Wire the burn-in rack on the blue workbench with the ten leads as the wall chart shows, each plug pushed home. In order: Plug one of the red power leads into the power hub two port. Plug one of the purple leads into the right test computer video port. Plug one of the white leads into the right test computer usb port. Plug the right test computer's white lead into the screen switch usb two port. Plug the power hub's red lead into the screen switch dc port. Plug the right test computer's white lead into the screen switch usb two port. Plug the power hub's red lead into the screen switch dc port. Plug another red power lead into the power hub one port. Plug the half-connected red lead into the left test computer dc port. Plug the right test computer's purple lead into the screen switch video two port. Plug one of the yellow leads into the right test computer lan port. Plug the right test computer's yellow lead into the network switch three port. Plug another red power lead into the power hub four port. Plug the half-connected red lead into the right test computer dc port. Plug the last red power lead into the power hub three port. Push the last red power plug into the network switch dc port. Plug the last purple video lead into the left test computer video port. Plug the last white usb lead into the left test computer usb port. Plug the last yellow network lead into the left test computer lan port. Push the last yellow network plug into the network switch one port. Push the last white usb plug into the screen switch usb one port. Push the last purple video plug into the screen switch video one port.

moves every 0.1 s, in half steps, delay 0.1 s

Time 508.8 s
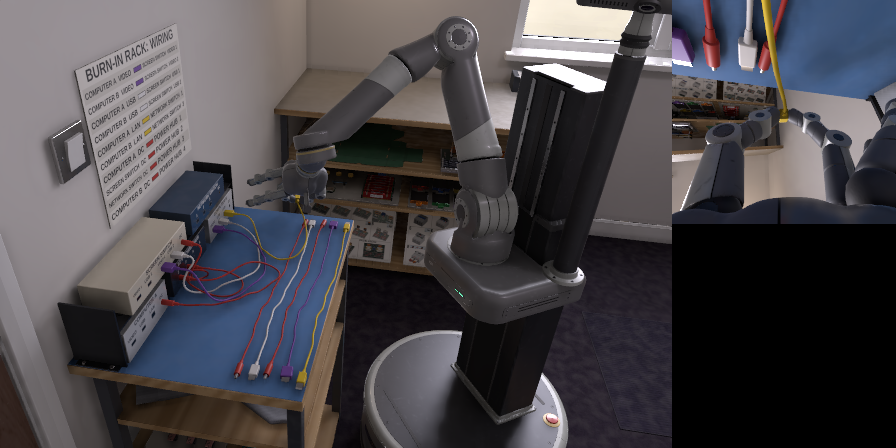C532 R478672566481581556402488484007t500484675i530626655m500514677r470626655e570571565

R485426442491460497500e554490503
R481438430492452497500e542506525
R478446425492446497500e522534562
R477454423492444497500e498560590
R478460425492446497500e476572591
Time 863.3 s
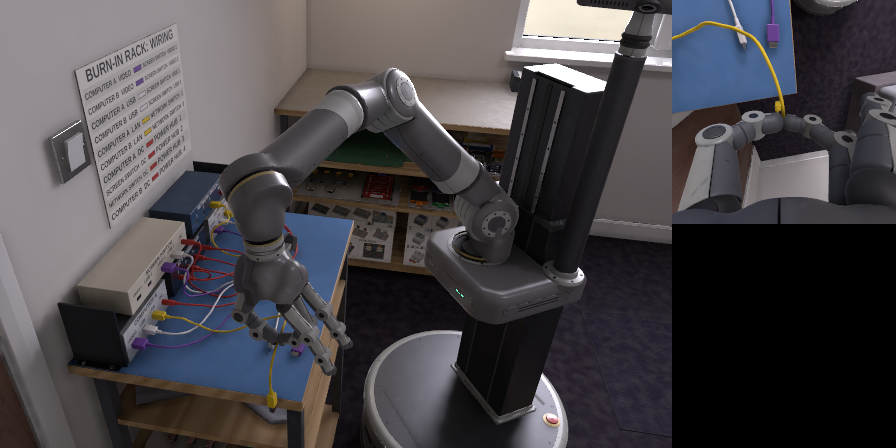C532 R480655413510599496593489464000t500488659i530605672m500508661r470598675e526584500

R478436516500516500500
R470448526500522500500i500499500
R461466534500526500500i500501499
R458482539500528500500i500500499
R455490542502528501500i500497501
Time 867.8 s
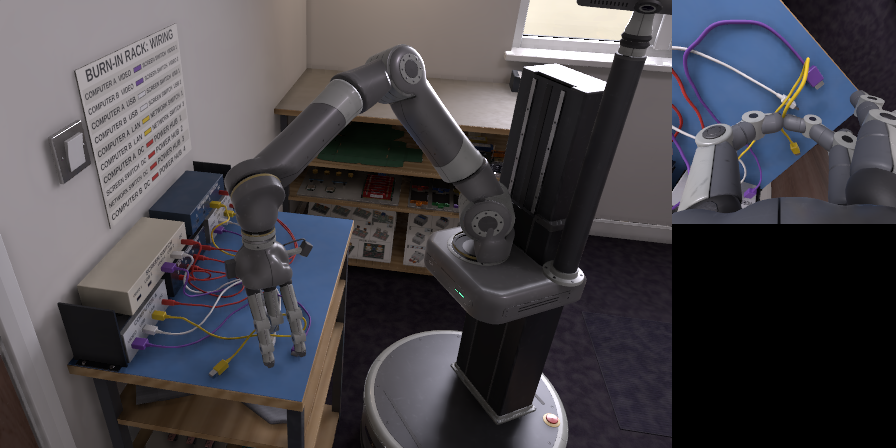C532 R472678444505599491551489415000t500488659i530594676m500508661r470595676e530579521

R505516523500466500500e491508522
R507516523500466500500
R508516521500468500500
R506516519502472501500
R503512516502476501500
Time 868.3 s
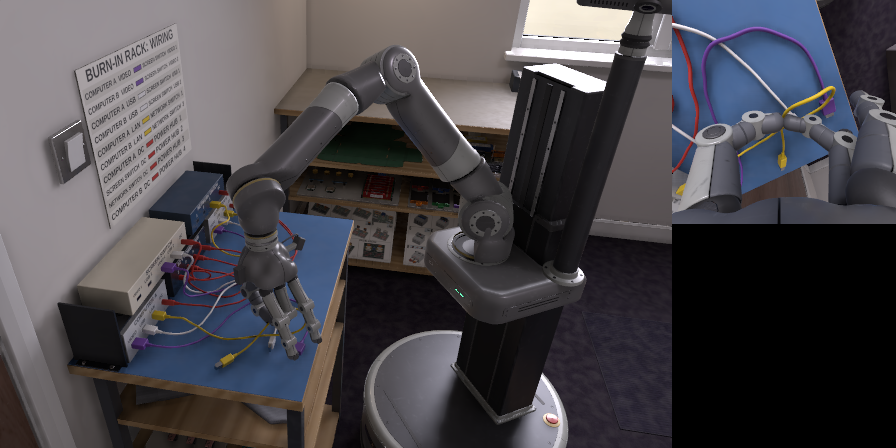C532 R473682450507599493575490435000t500488659i530594676m500508661r470595676e528580526

R501506509500486500500
R501502503
hold
hold
hold
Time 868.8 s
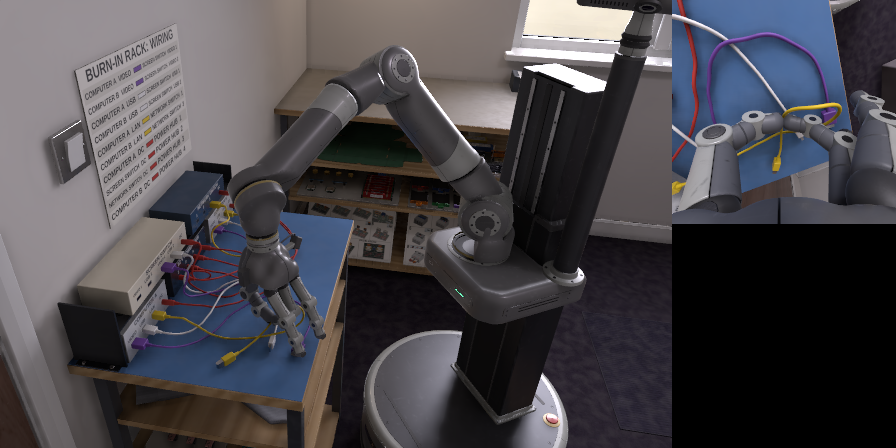C532 R474683451508599494579490440000t500488659i530594676m500508661r470595676e528580527

Rt500506496
Rt500503497i500508496m500495496r500507496
Rt500497498i500517491m500504498r500517491
Rt500493499i500525485m500509499r500522487
Rt500492500i500517489m500510500r500519487
Ri500514489r500512491
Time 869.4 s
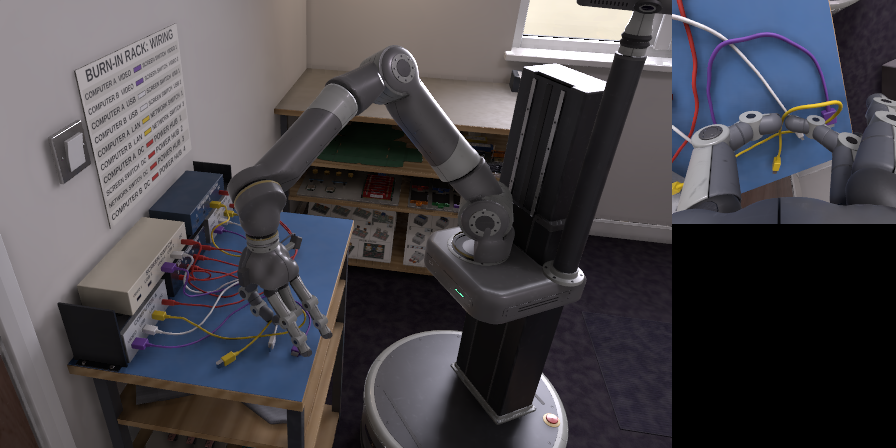C532 R474683451508599494579490440012t500481658i530618662m500517660r470618663e528580527

Rt500497500r500509493
Rm500501500
R500498500
R500480500
R497460497
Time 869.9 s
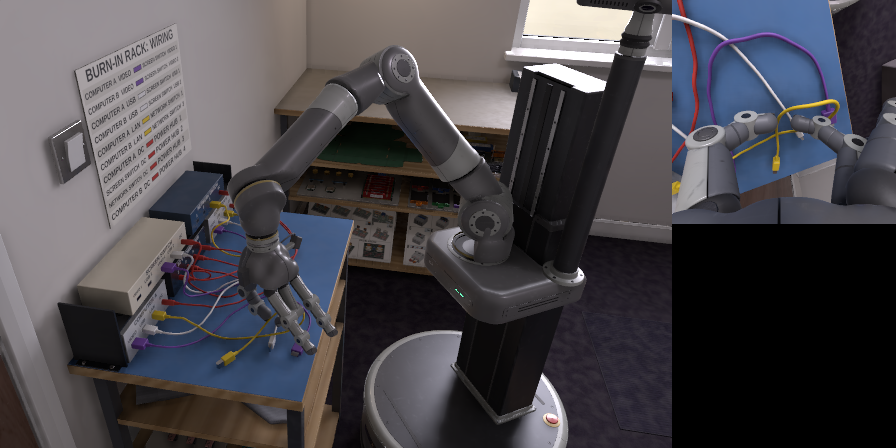C532 R473682451508599494579490440016t500479658i530625657m500519660r470624658e529580527

R486456485500502500500
R471464467501506498500
R459478453501510498500
R451490446500510500500
R448494441499510502500
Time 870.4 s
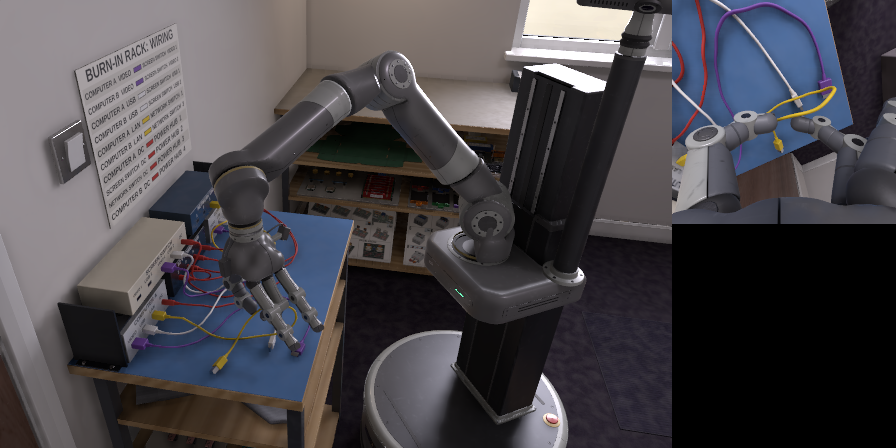C532 R465673442508599493575489435016t500479658i530625657m500519660r470624658e524584519

R446496440499510502500
R447504436500508500500
R451514437
R462518449501502503500
R474514464
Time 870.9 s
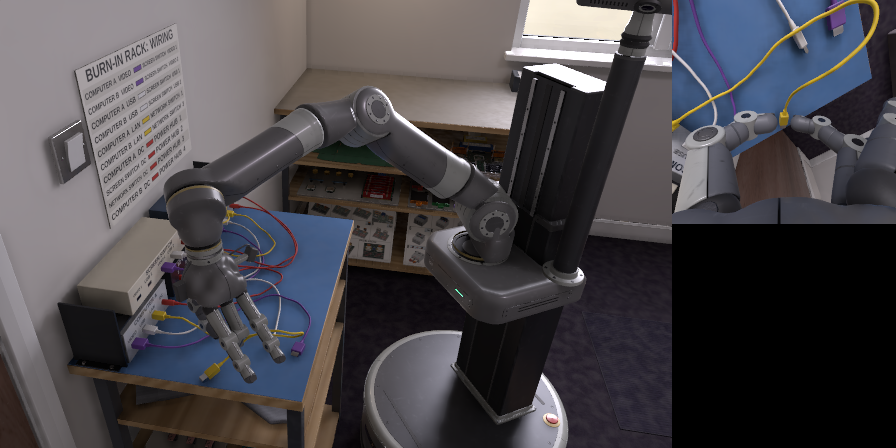C532 R452675426508599493571489430016t500479658i530625657m500519660r470624658e514597501

R487506481
R495502496
hold
hold
hold
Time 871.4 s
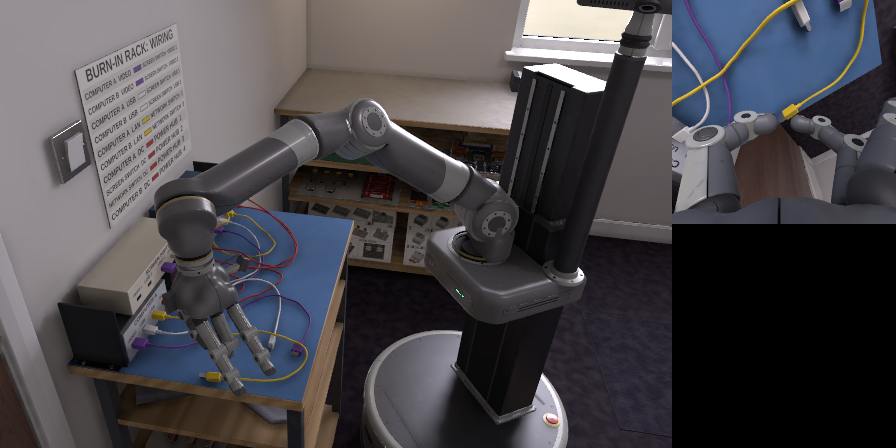C532 R450676423507599493571490430016t500479658i530625657m500519660r470624658e513599499

hold
hold
hold
hold
hold
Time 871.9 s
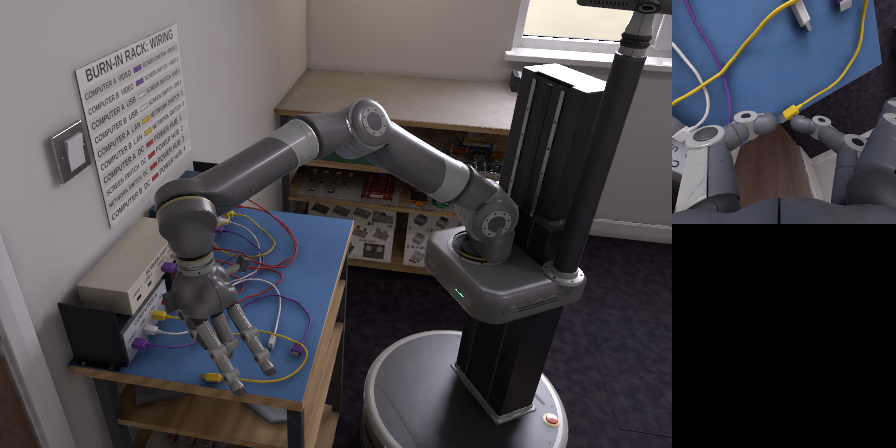C532 R450676423507599493571490430016t500479658i530625657m500519660r470624658e513599499

hold
hold
hold
hold
hold
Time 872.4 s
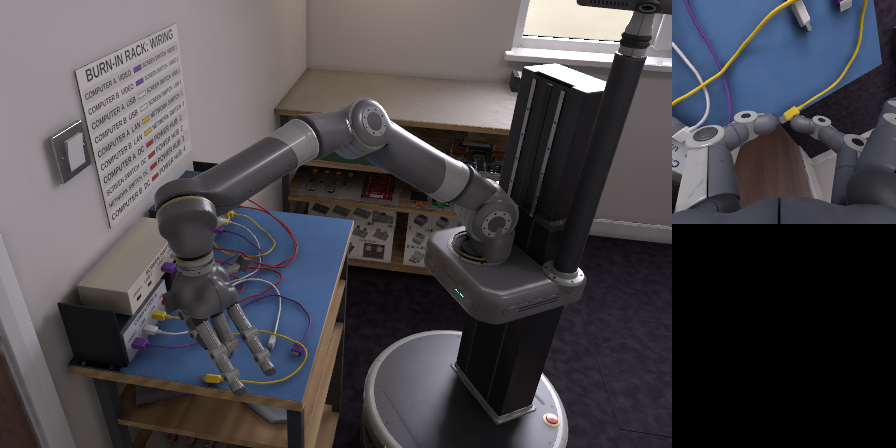C532 R450676423507599493571490430016t500479658i530625657m500519660r470624658e513599499

hold
hold
hold
hold
hold
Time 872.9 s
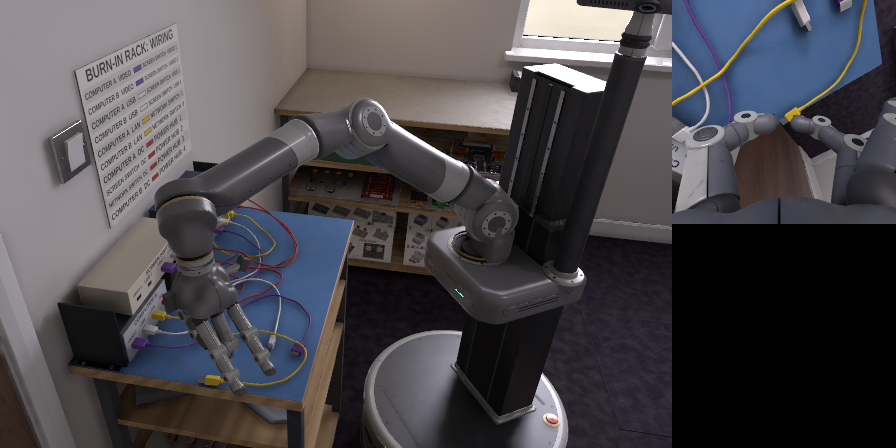C532 R450676423507599493571490430016t500479658i530625657m500519660r470624658e513599499

hold
hold
hold
hold
hold
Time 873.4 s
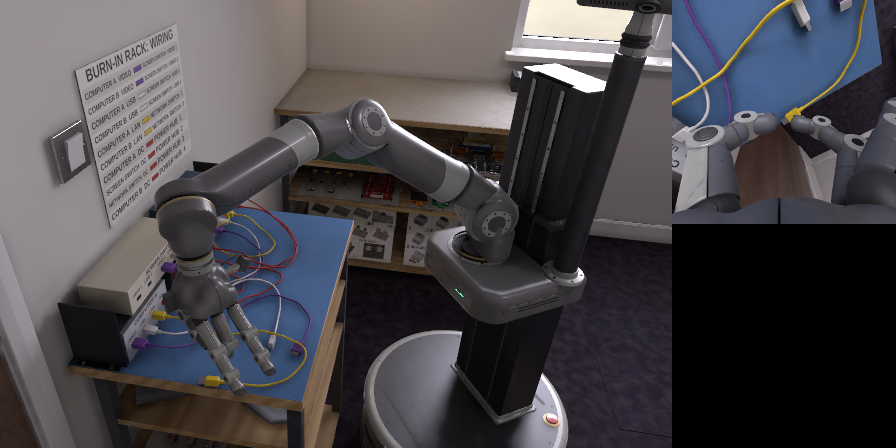C532 R450676423507599493571490430016t500479658i530625657m500519660r470624658e513599499

hold
hold
hold
hold
R503498499494508504500e503490522
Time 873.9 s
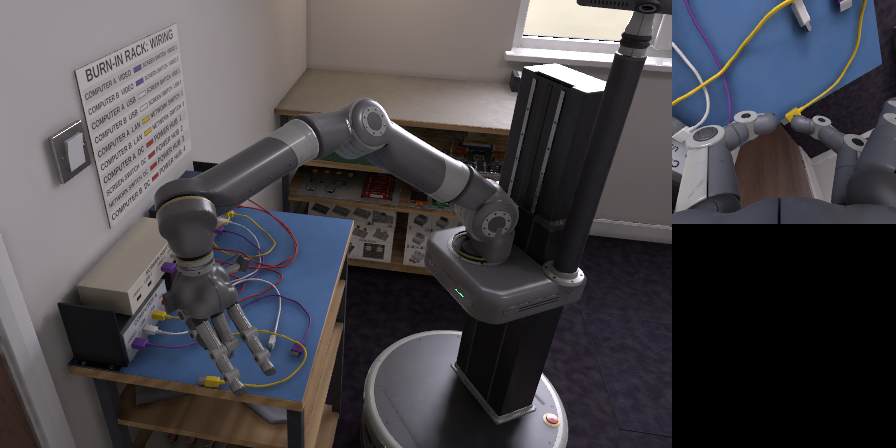C532 R450676423507599493571490430016t500479658i530625657m500519660r470624658e513599499

R506496496490518511500
R508492494488528517500
R511492491487534521500
R511494491485536525500
R513494492485538527500
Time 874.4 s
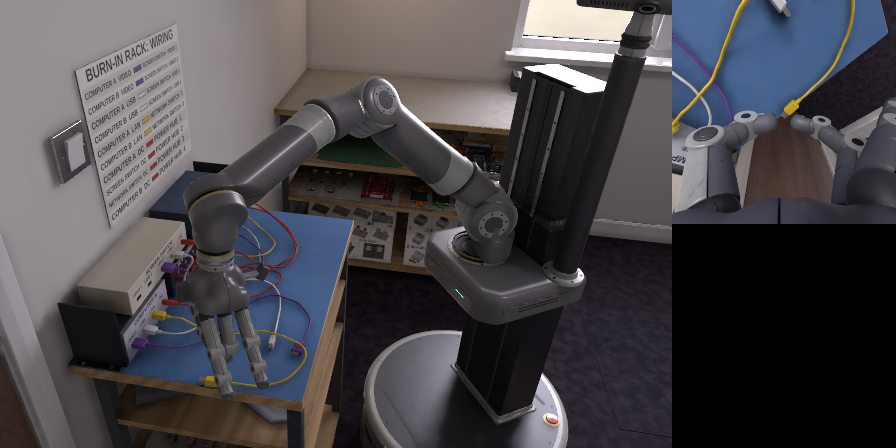C532 R451675421487598483552492415016t500479658i530625657m500519660r470624658e521588509

R514494490486540529500
R512494489490540530500e558450492
R512494489494538530500
R512494489496538530500
R513494487497536528500
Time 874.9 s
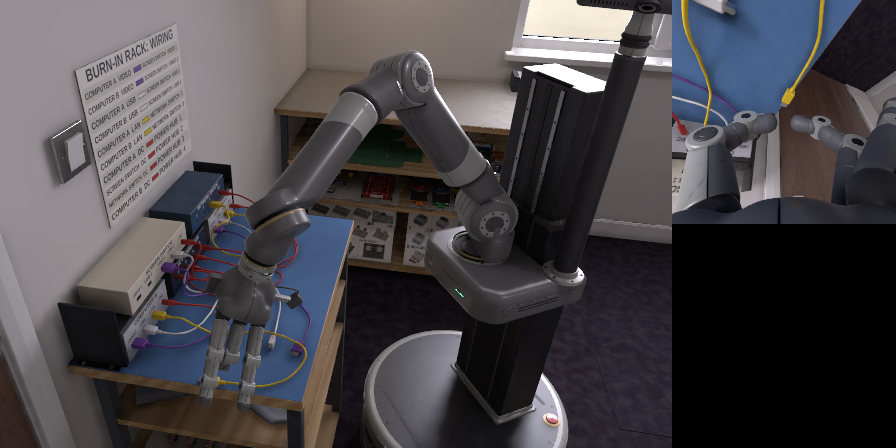C532 R454673419455588487518494402016t500479658i530625657m500519660r470623658e536576504

R512494489498532527500
R507496492499524521500
R504496493501516515500
hold
R501498498501502503500
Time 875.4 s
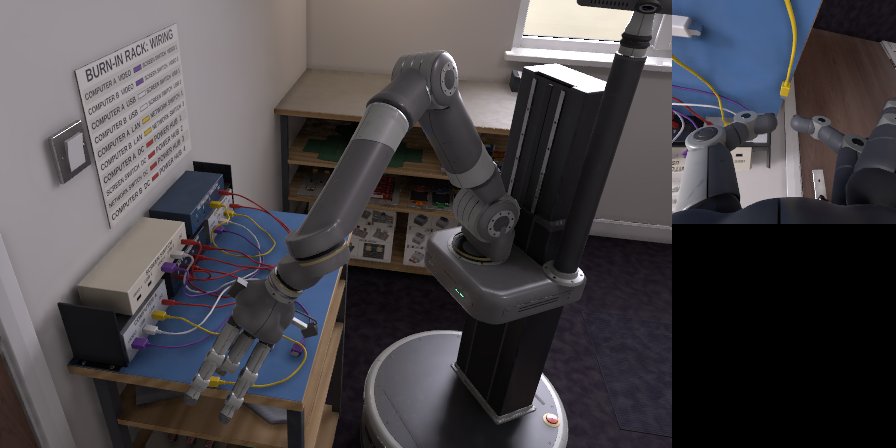C532 R455672416440580496499495400016t500479658i530625657m500519660r470623658e543573495

hold
hold
Rt500500501
Rt500492509m500508508
Rt500471520m500530519
Rt500448520m500549519
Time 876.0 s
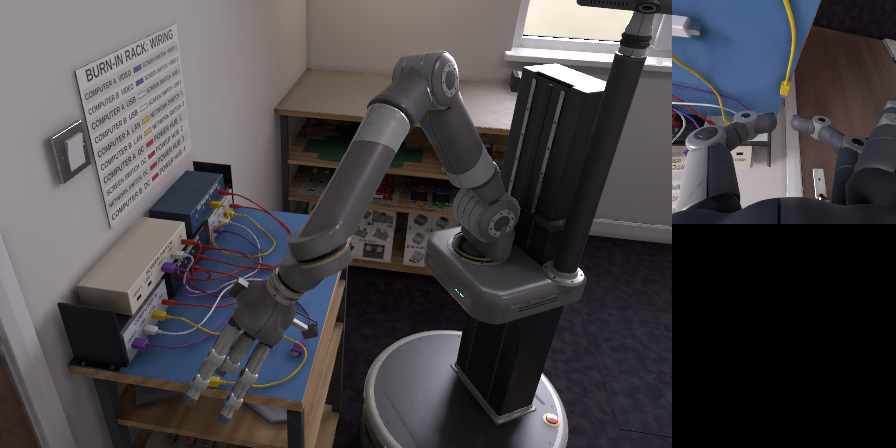C532 R455672417440580497499495400025t500475663i530625657m500523665r470623658e543574495

Rt500442510m500556510
Rt500454500m500538501
Rt500473495m500524496
Rm500511497
hold
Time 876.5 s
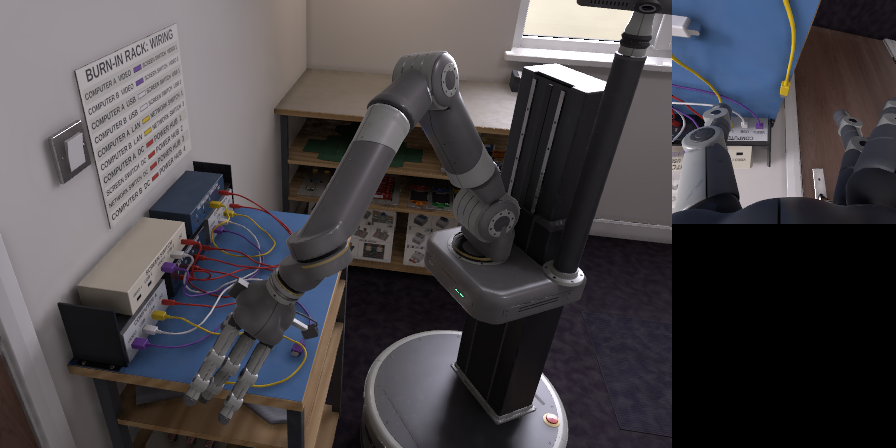C532 R455672417440580497499495400153t500410677i530625657m500587679r470623658e543574495

Rt500502499m500497499
R500502500t500511500m500488500
R500504500t500511500m500488500
R500504500t500510500m500489500
R500504500t500508499m500489500
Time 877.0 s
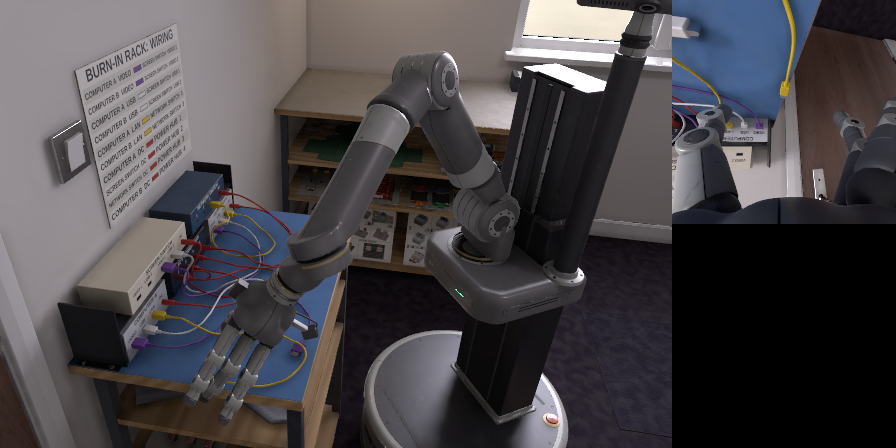C532 R455673417440580497499495400136t500419677i530625657m500578678r470623658e542574495

R500504500t500507499m500489500
R500504500t500506500m500489500
R500504500t500507500m500489500
R500506500t500507500m500489500
R500506500t500508500m500488500
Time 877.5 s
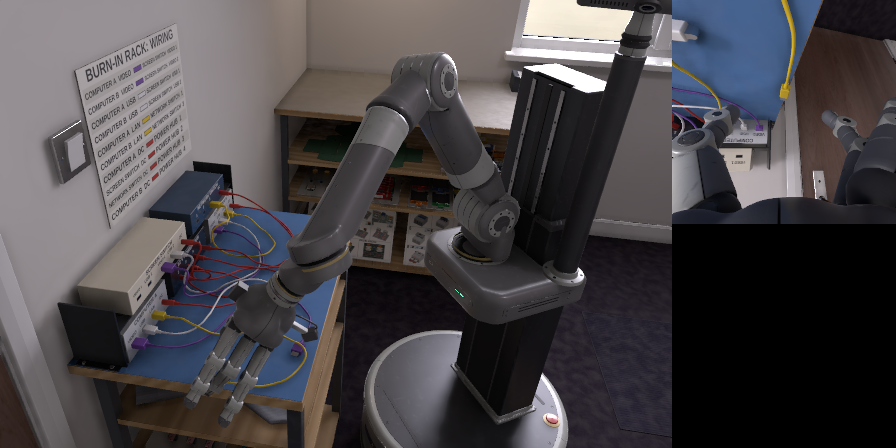C532 R455674416440580497499495400109t500429676i530625657m500561678r470623658e542574494

R498506499t500509500m500488500
R498506499t500509500m500488500
R500506500t500509500m500488500
R500506500t500509500m500488500
R500506500t500510500m500488500
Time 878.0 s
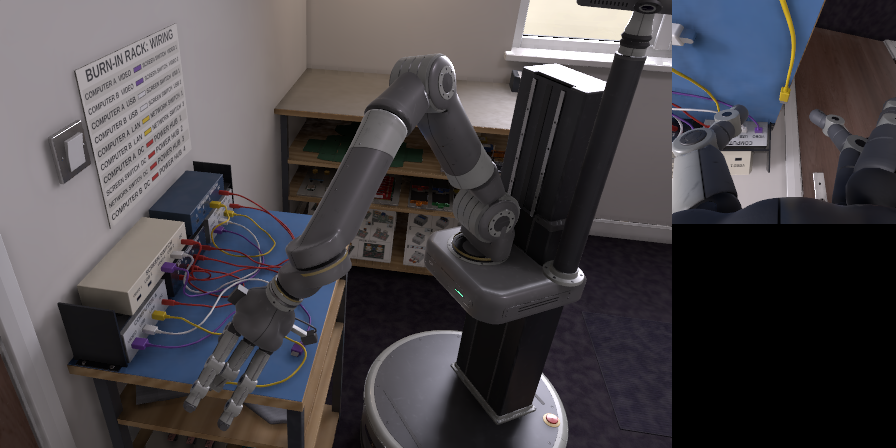C532 R455676416440580497499495400079t500440676i530625657m500543678r470623658e541575494

R499506502t500509500m500488500
R499504502t500511500m500487500
R498504499t500511500m500489500
R498504499t500512500m500494500
R500504500t500512500m500497500
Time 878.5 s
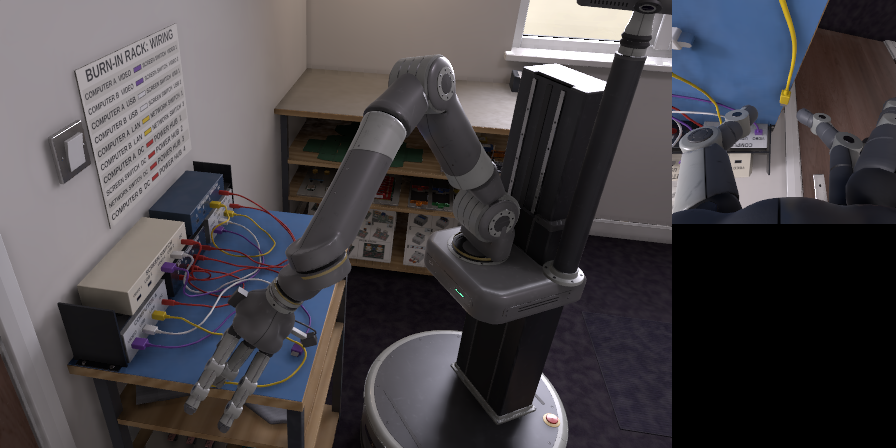C532 R455677416440580497499495400047t500455676i530625657m500525678r470623658e541575494

R500504500t500513500
R500504500t500513500
Rt500504498m500494498r500501499
R499502502t500513496i500496503m500479492r500498501
Rt500503499i500499500m500498499r500501499
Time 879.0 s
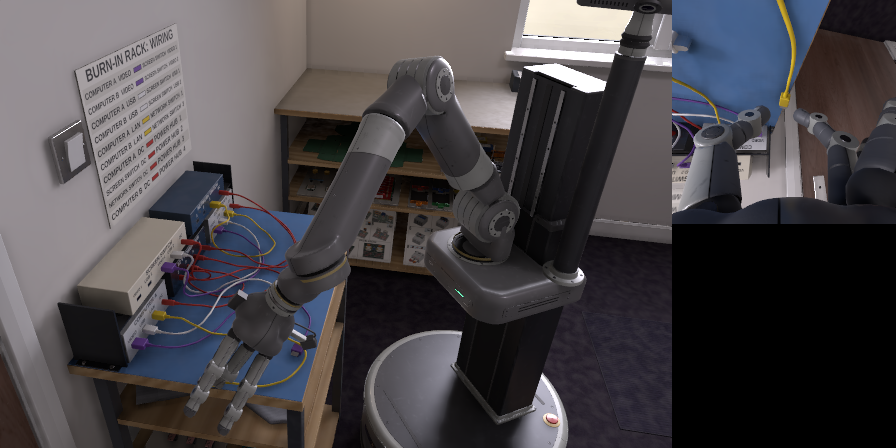C532 R455678416440580497499495400027t500470676i530625657m500520677r470623659e540575493

R500502500t500511497i500496503m500490496r500500499
R500502500t500500502i500503498m500512504r500505496
hold
hold
Rr500504496
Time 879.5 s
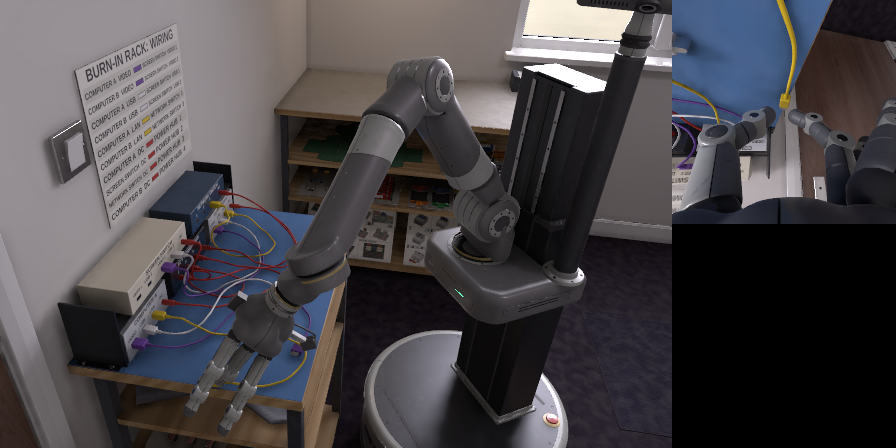C532 R454679416440580497499495400022t500475676i530625657m500521677r470622660e540576493

hold
Rr500503497
Rr500504496
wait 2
R499514497507498504500
R495528496513496506500
R496534492515496507500
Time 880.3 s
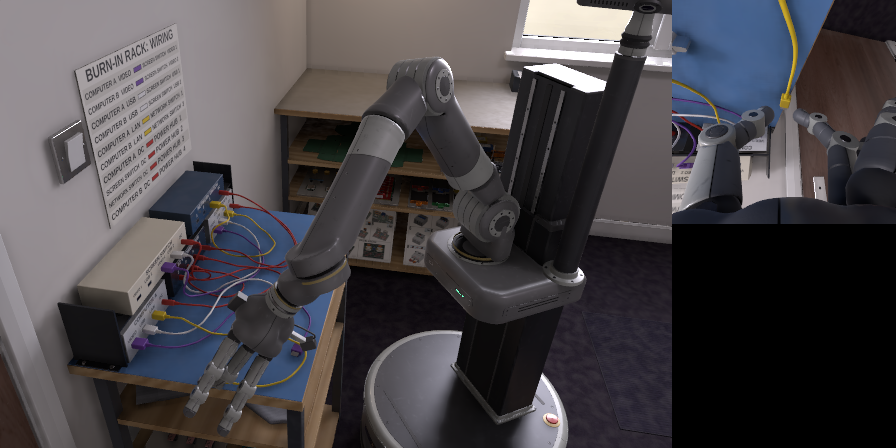C532 R454681416438579499500498400025t500474676i530625657m500523678r470622660e539577490

R495528496513498506500
R499514497507498504500
R500508500
hold
hold
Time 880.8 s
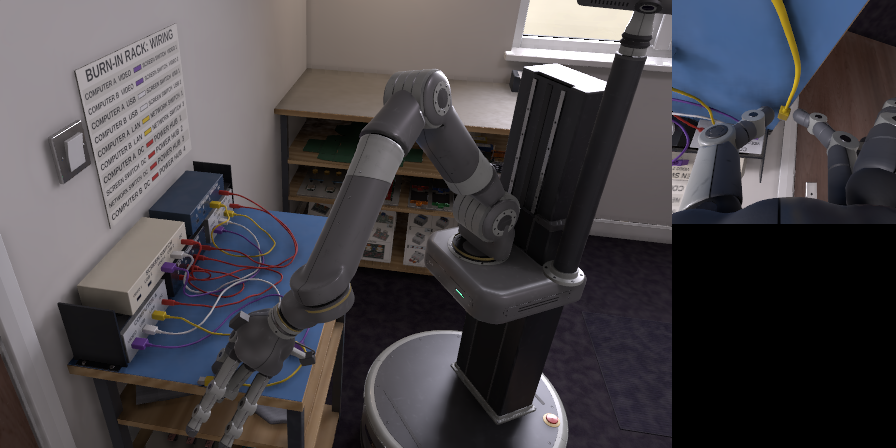C532 R453685416435576504502506400025t500475676i530625657m500523678r470622660e538579486

hold
R498506499500500500500
R499506497501500503500
R501504498503500505500
R500504500503500505500t500501500
R498504499503498503500
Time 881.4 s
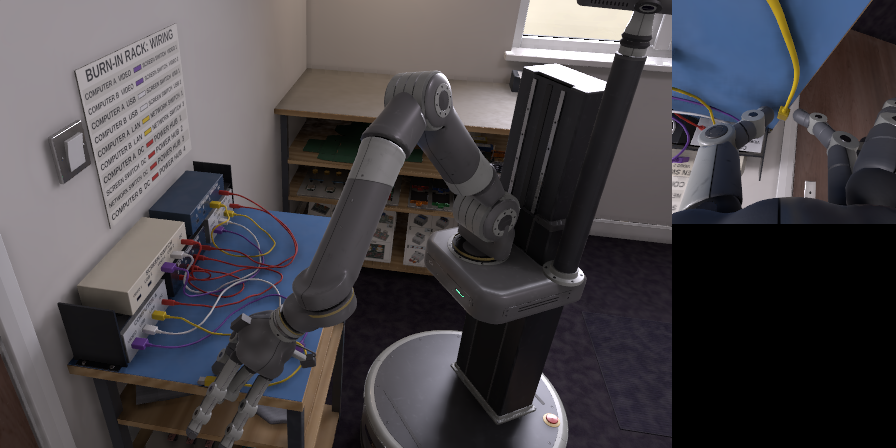C532 R454685415432574506501509400025t500474676i530625657m500523678r470622660e539580484

R498502499503498503500
R498502499503500505500
R501500498503500505500
R501500498503500503500
R500500500505500504500
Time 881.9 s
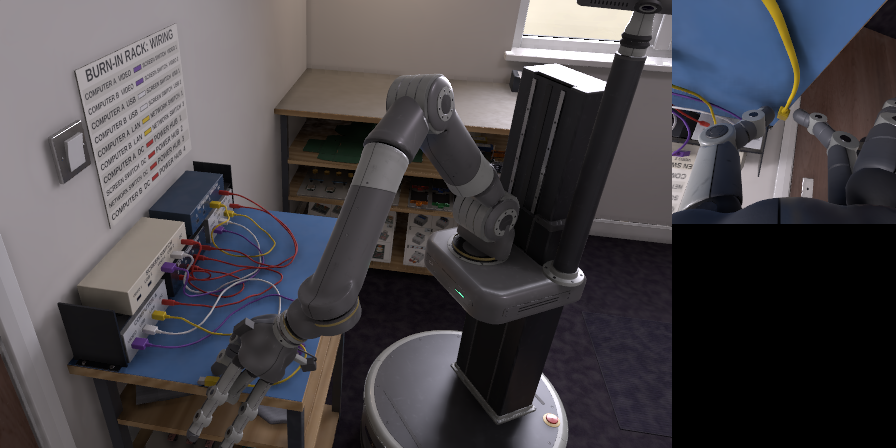C532 R453685415430571507502512401025t500475676i530625657m500523678r470622660e540581482

R500500500504498506500
R501498498504498506500
hold
R502500501503500503500
R499504502504500506500
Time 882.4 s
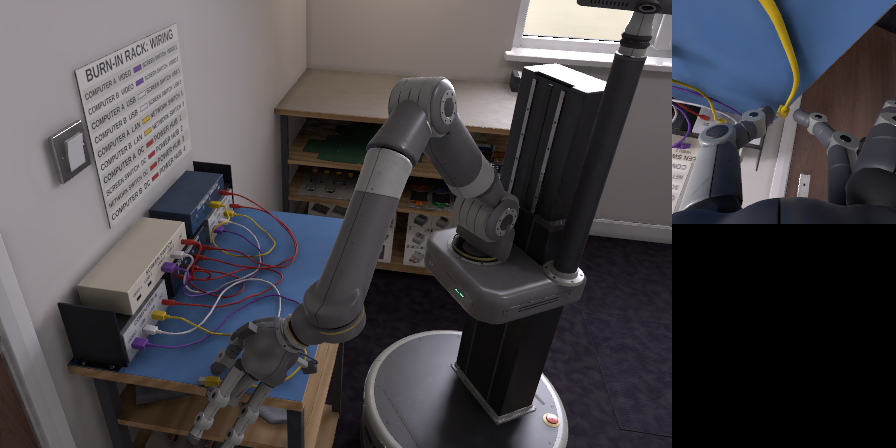C532 R453685415427568509502516401025t500475676i530625657m500523678r470622660e541581480

R500506500
hold
hold
R501500498502500501500
R501500498
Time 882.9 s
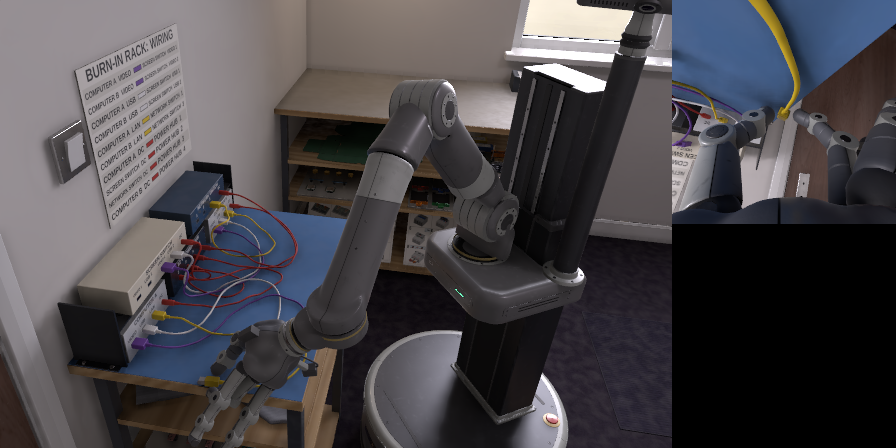C532 R453685415426566511502518402025t500475676i530625657m500523678r470622660e541582479

hold
hold
hold
Rt500504500m500496500r500503497
Rt500505500
Rt500505500m500495500
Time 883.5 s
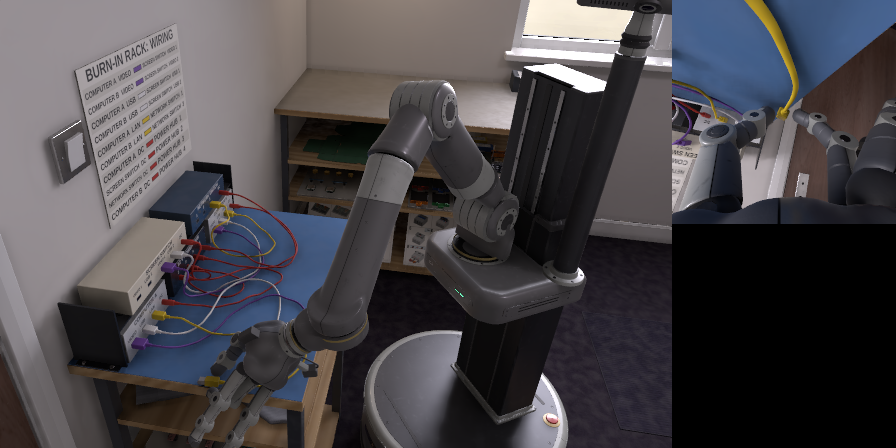C532 R453686415426566511502519402020t500478676i530625657m500520678r470621660e541582479

Rt500505500m500495500
Rt500505500m500495500
Rt500502500m500499500
Rt500513494i500498502m500480491r500502498
Rt500526486i500495505m500461477r500499501
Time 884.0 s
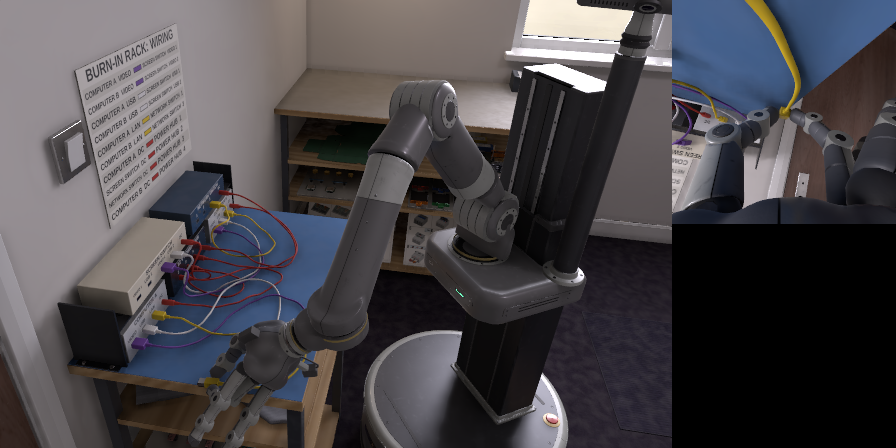C532 R453685415426566511502519402011t500482676i530624657m500516678r470620661e541582479

Rt500535479i500491508m500449464r500495504
Rt500529484i500491507m500455471r500492506
Rt500524489i500492506m500461478r500491507
Rt500518492i500492506m500468484r500492506
Rt500514495i500492505m500474488r500492505
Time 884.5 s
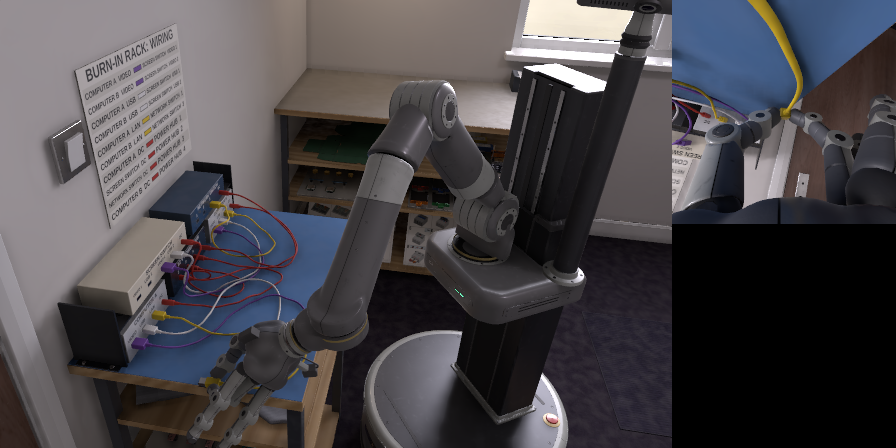C532 R453686415426566511502519402009t500484674i530613667m500516677r470610669e541582479

Ri500508493r500509493
Ri500514489
Ri500517487m500475488r500515489
Rr500511490
hold
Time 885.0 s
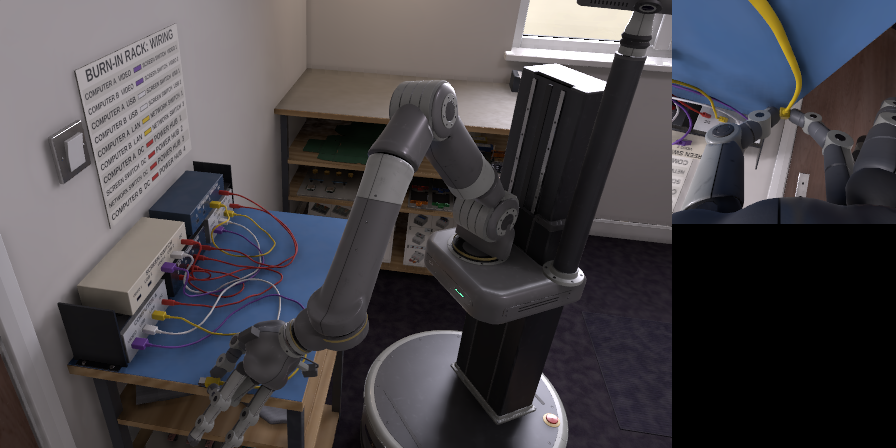C532 R453685415426566511502519402009t500483675i530625657m500516677r470622659e541582479

R500500500
Rr500506495
hold
hold
hold
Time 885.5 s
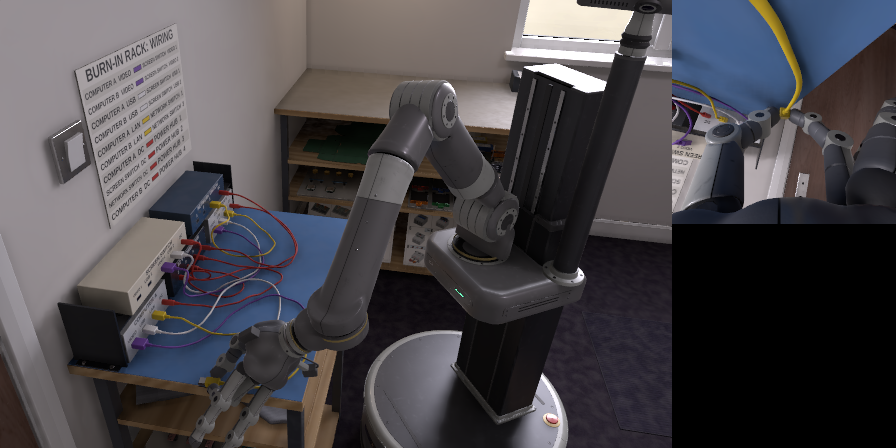C532 R453685415426566511502519402009t500483675i530625657m500516677r470625657e541582479

R499478502497500495500
R501452504495502490500
R498428512492502485500e508472547
R495420522493504477500
R491420552495508465500
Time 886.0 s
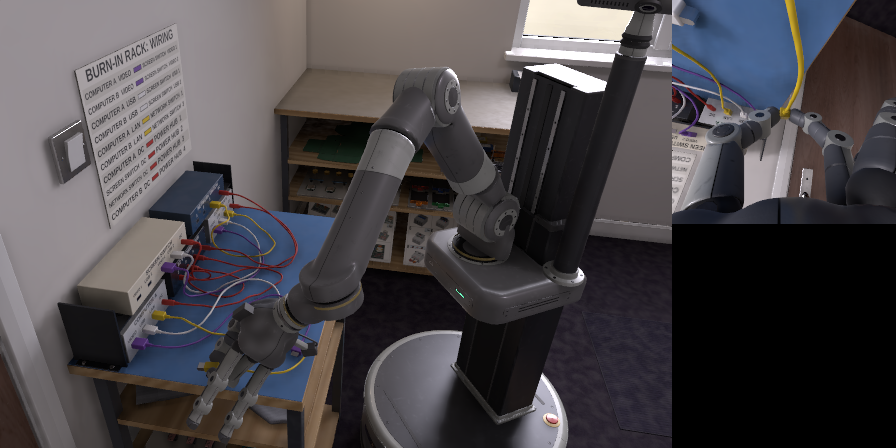C532 R453672417434574509502514401009t500483675i530625657m500516677r470625656e543576488

R489428577496508454500
R487440595496508450500
R489452604496508454500
R491466611497506465500
R491476617497506476500
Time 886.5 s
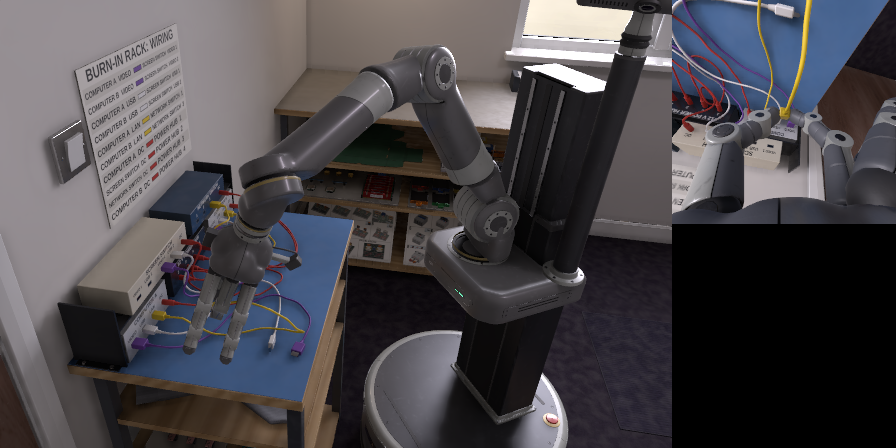C532 R452657443467594509501510400009t500483675i530625657m500516677r470625656e543571505

R492488620496506486500e517484556
R494496618496506492500
R496500619498504499500
R497500617499504504500
R496502614498504512500
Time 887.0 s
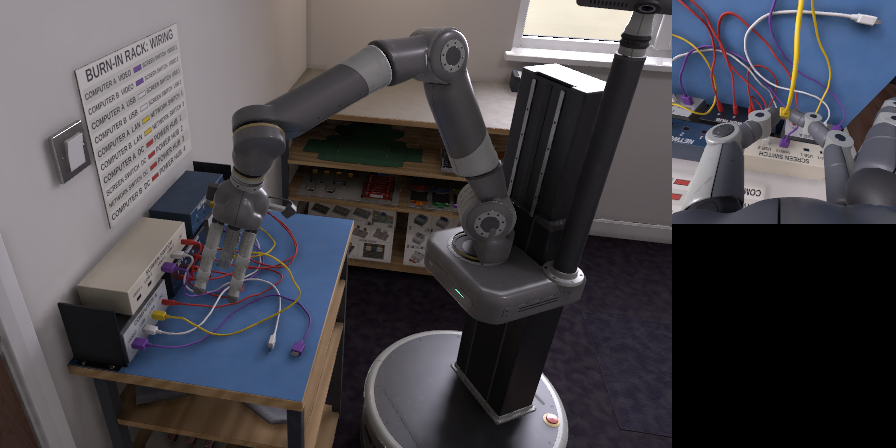C532 R450655475472596507497507400009t500483675i530625657m500516677r470625656e553565518

R495504610497502522500
R496504600498500533500
R495504591501500540500
R494506582503502543500
R493506573502502545500
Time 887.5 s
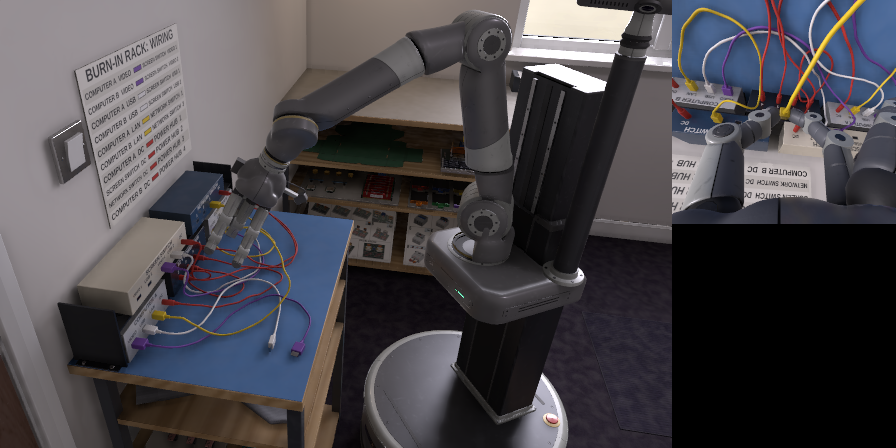C532 R448657502444582507494504400009t500483675i530625657m500516677r470625656e574559519

R491508552501500536500
R485510525501498522500
R479512514503498511500
R479514512503500509500
R478514510503500509500
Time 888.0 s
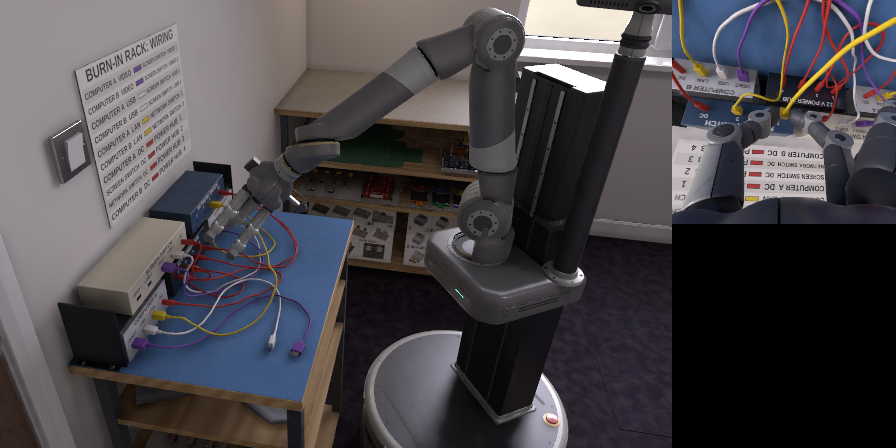C532 R443659511428569507494504400009t500483675i530625657m500516677r470625656e575559519

R473516506504500508500
R473514504504500508500
hold
hold
hold
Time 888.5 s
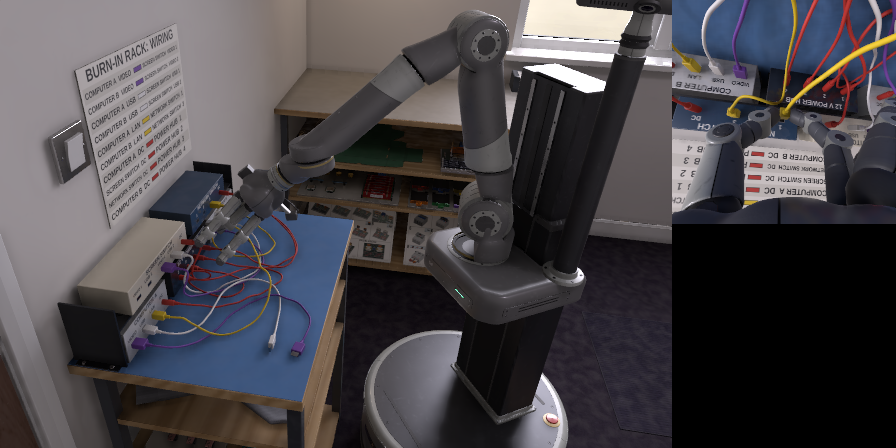C532 R438662512425565509494506400009t500483675i530625657m500516677r470625656e570560520

hold
hold
R489500501504502499500
R478500501508506501500
R477500501508506503500
R483498501
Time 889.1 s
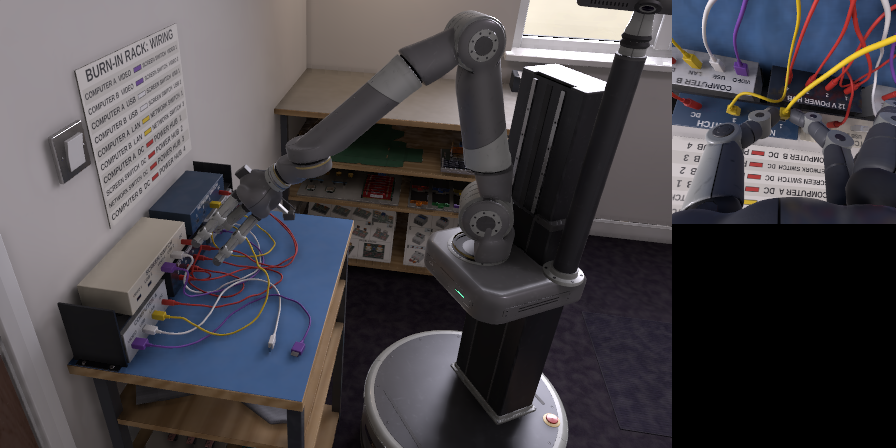C532 R435662512425564514491510401009t500483675i530625657m500516677r470625656e566561520

R486498504
R486500504
R491500501
hold
hold
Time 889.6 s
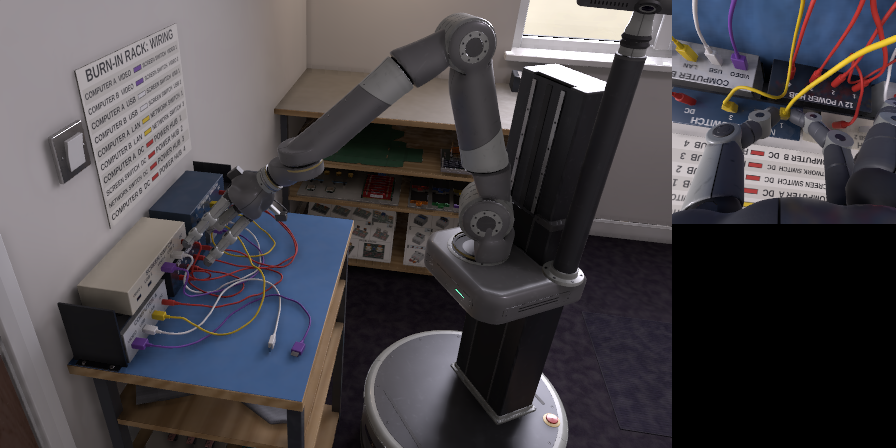C532 R432662512425564514491511401009t500483675i530625657m500516677r470625656e564561521

hold
R491500501
R484502503
R482502504
R480502504e485504495
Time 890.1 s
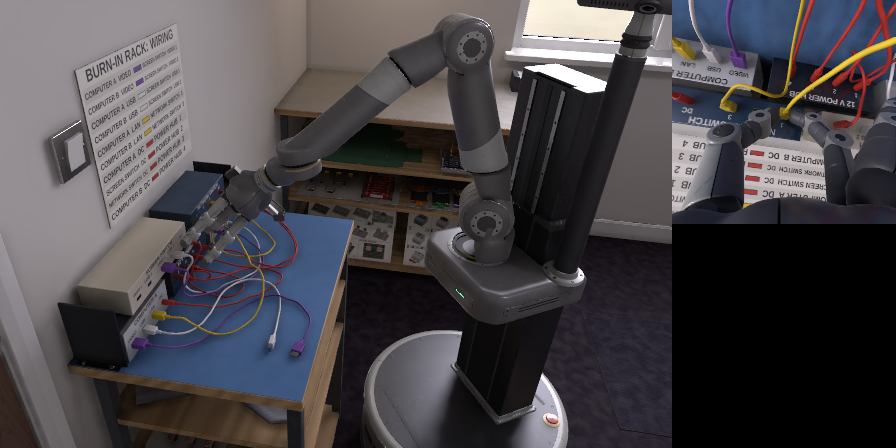C532 R431662513425564514491511401009t500483675i530625657m500515677r470625656e562562521

R475504504
R475504504
hold
Rr500501499
R482504504
hold
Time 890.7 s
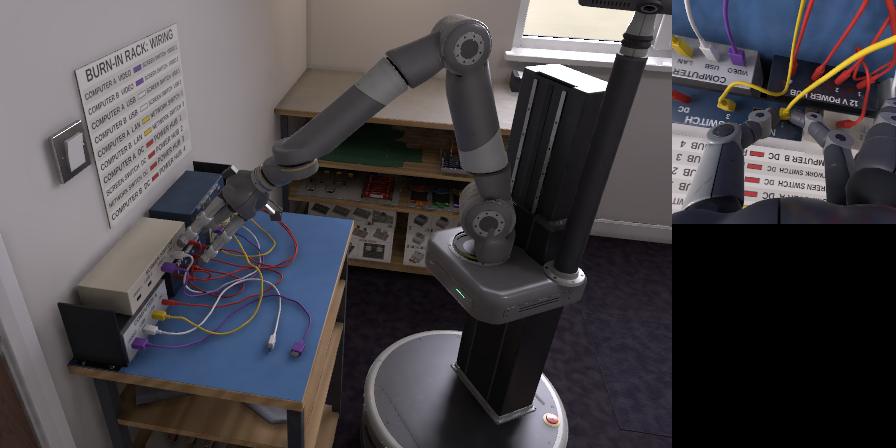C532 R429662513425564514490511401009t500484675i530625657m500516677r470625657e561562520

R482504503
R487502502
R493502502
R499502502
R504500501
hold
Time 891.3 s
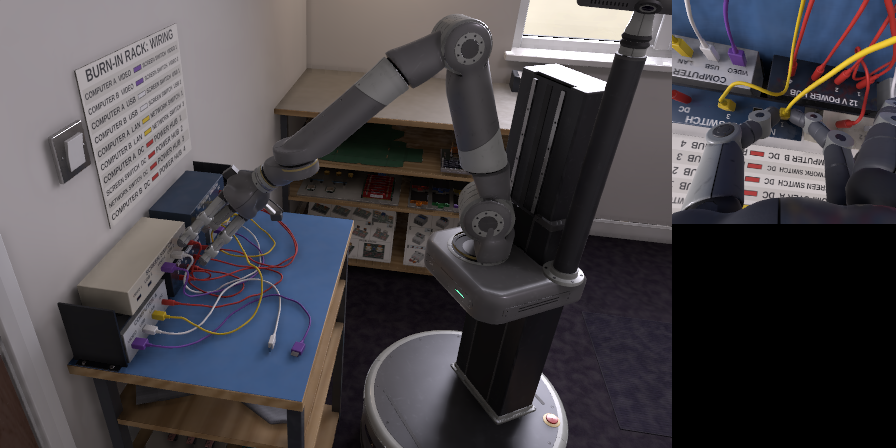C532 R430662513424564514491511401009t500483675i530625657m500516677r470625657e562562520

R502502501
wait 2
Rt500512496i500501499m500481492r500501499
Rt500504499m500493498
Rt500499500i500501500m500501500r500501500
Rt500498500m500502500
